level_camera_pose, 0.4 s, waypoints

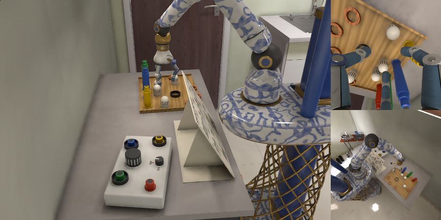R -24 610 1315, 0 100 -1, -100 0 -1, 65, tips 0 -41 146, 35 20 147, -35 20 146. Base. Camera 1552, -2 51 86, 100 3 0
R494653579500600499400500499065t500500500i500500500m500500500 B500500500

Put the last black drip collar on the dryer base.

R505664596500600500400500499066i501500500
